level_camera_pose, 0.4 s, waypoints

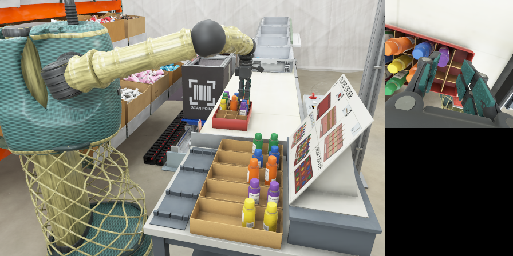R 245 465 1423, 0 100 0, -27 0 -96, 42. Base. Camera 631, -1 41 91, 100 2 0
R561616606500600500473500404042 B500500500

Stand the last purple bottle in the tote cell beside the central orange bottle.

R557611570500600500473500404042
